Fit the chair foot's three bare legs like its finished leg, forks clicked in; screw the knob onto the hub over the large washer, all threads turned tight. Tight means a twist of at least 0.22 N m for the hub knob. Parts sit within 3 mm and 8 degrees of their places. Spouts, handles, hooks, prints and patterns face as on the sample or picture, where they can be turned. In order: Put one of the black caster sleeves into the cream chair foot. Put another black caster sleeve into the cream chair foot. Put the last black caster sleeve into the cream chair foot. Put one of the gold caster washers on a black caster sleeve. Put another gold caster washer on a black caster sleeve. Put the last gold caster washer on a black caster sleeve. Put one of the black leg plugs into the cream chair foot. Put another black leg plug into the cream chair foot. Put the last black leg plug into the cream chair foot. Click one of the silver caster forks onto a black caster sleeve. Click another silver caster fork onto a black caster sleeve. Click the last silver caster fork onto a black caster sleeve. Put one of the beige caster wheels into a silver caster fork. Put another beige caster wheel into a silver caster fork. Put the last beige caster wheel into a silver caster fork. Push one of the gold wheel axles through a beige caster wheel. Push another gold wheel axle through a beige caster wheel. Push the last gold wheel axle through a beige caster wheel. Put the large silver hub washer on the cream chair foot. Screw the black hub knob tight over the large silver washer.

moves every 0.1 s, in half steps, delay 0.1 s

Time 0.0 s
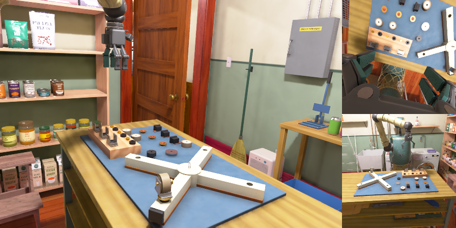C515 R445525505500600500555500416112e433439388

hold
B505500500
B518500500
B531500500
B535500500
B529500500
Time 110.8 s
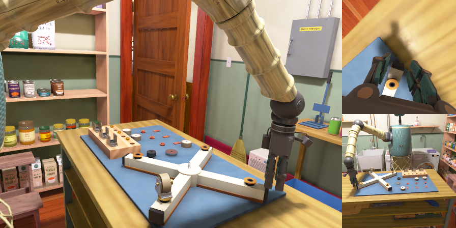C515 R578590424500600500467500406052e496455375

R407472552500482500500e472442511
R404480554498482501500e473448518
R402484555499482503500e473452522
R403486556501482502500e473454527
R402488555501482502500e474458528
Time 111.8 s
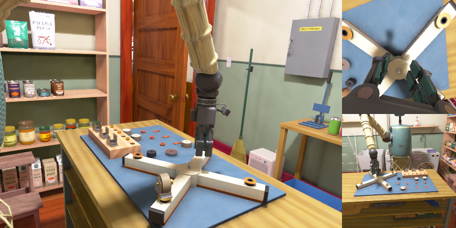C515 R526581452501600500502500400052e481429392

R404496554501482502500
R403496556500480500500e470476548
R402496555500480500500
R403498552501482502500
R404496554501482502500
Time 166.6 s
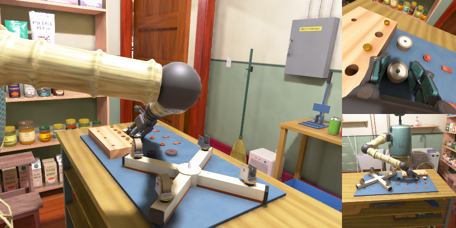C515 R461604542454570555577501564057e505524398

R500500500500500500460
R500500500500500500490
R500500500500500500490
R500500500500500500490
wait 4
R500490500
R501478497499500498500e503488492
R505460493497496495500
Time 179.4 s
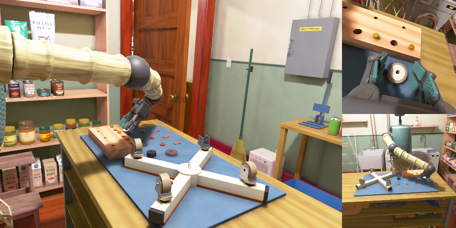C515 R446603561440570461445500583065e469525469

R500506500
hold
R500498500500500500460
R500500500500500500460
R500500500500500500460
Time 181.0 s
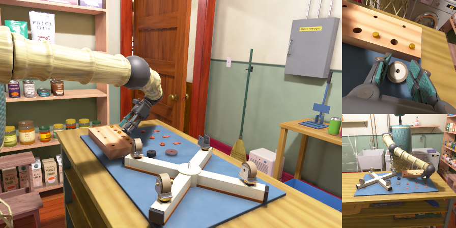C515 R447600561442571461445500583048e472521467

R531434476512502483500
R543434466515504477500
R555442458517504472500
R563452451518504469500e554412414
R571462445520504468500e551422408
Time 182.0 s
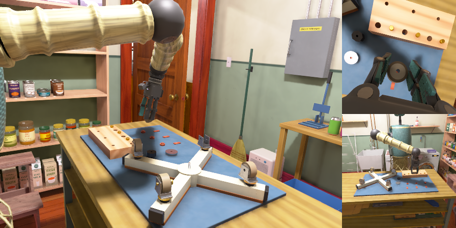C515 R479578536486599493451499587048e496480424

R577488440516504465500e514448420
R577490440516504465500e510452424
R577492440516506465500e506454426
R576496441516506465500e504462431
R576496441516504465500e504470431
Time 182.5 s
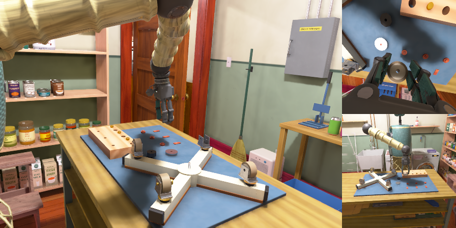C515 R500575520518598509455500590048e499467403

R577496440516504465500e503476434
R578498437516506465500e502482437
R575500439515506466500e504494440
R572504443514504464500e507508445
R570510448513504467500e509518451
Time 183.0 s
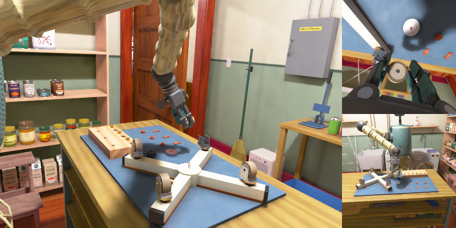C515 R521575503548585522459500591048e500465385

R557516457509504473500e510526462
R540518467508504480500
R523516482505502487500
R508512494
R502508499
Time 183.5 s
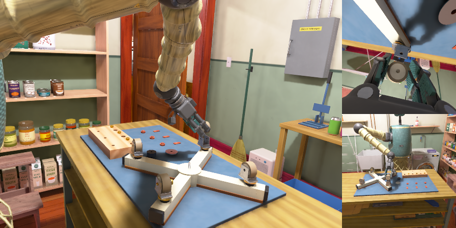C515 R533579494564572527461500592048e502470379

hold
hold
hold
hold
hold
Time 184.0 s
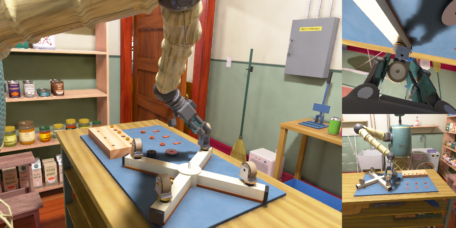C515 R533580494564572527461500592048e502470379

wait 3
R498498501
hold
hold
R498500501
hold
hold
R498502501
R498504501
R498506501
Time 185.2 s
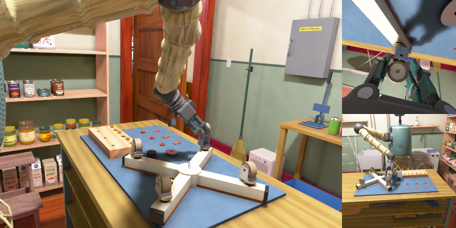C515 R533581494564572527461500592048e502470379

R498508501
R498510501
R500514500
R499518498
R499524498e506522504
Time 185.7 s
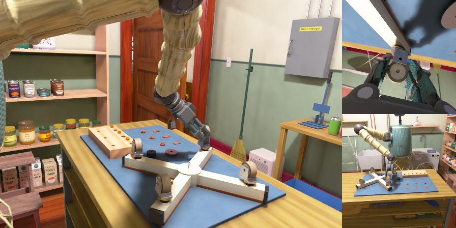C515 R533584494564572526461500592048e503472381

R500528500
R500530500
R498524501
R498514501
R498504501
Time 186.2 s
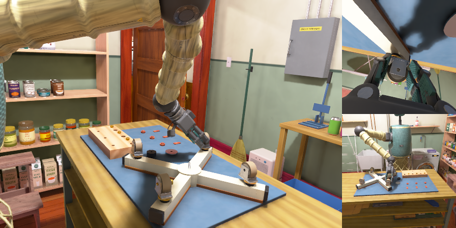C515 R533591494564572527461500592048e504477382

hold
hold
R500500500500502500513
hold
R500500500500500500500
hold
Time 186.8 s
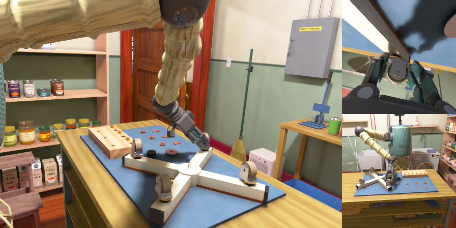C515 R533591494564572526462500593062e504477382

hold
hold
R498486501
R496472502e496488493
R487456509e494478492
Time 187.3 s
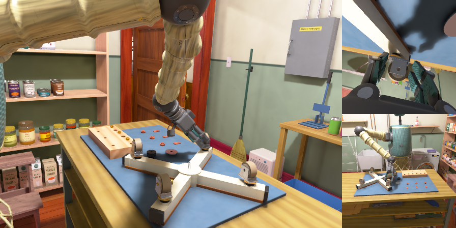C515 R533588494564572526462500592062e504475382

R472450516501498497496
R449458532
R428474544502496495491e494486543
R415486553502496495500e496498555
R412494552502496495492e494500565
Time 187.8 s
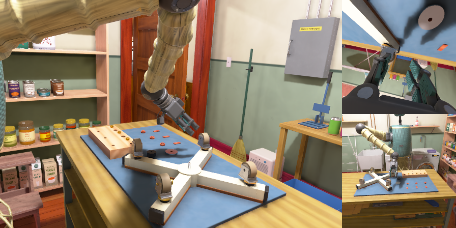C515 R517579503566569529459500591050e502470389

R408498554504494494500e491502573
R409498556504494494493e489504577
R407498556504496494500e486504580
R407496556504496494497e482506582
R408498554502494495500e479508584
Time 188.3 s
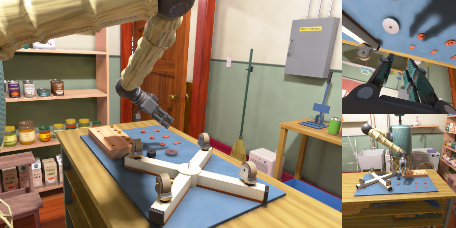C515 R492578518569564534455500590031e498471411

R408500554502494495500e475508586
R408500554504496494500e471510587
R407500556504496494500e468514589
R409502556504494494500e464514586
R408504554504494494500e462516586
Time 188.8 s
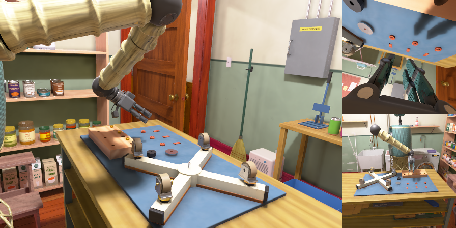C515 R467579533570559539451500587031e490474435

R409506551504494494500e457520585
R408508554504496494500e454522587
R408514554504496494500e447526588
R410518553504494494500e446528582
R415528548504494494500e447536577
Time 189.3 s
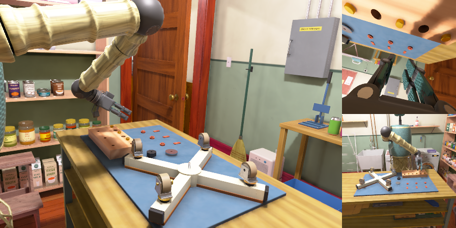C515 R442582547572554544447500585031e477481459

R425536543505496496500e449538569
R444542532503496496500e457544557
R464546522e470542539
R483534511502498499500e484530521
R494522501
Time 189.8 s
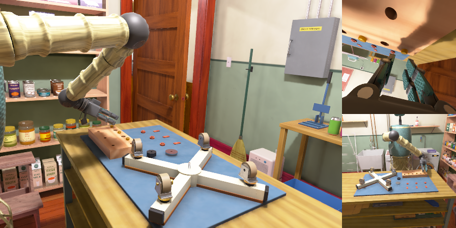C515 R428592555572551547445500584031e467491472

hold
hold
hold
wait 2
R500502500
R503506501
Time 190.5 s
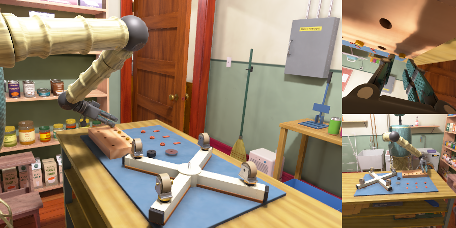C515 R429594555572551548445500583031e467492472

R503508501
R500506500
hold
R500500500
R500500500500500500469
hold
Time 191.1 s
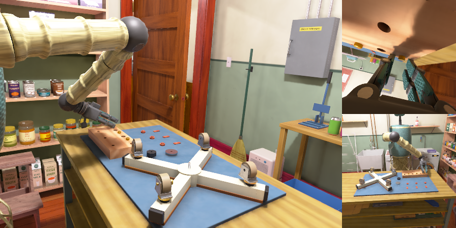C515 R429595555572551548445500583031e467492472

hold
hold
hold
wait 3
R500488500
R500474500e504486494
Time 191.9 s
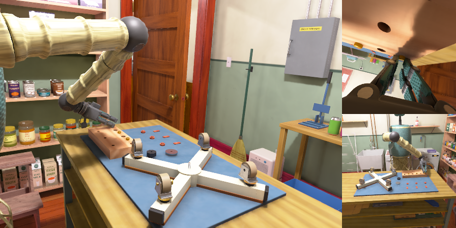C515 R429595555572551548445500583014e466492472

R500458500e507472488
R500446500e508464485
R502442499e509458482
R507448496498500501500e509466482
R523462493496502506500
